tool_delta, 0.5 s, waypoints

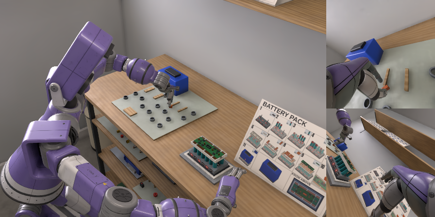R 222 954 861, 52 67 52, 15 -68 72, 96, tips 15 -12 123, 21 106 124, 4 106 125, -13 107 122. L 2 1062 1577, 0 100 0, -26 0 -97, 10, tips 15 -29 124, 15 -65 125, 6 -43 74, -10 -40 66. Base. Camera 1105, -2 57 82, 100 3 0

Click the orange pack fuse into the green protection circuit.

R500500500t500500500i500500500m500500500r500500500 L501501514500500500490t499491500i501509500m500500501r500500499 B500500500
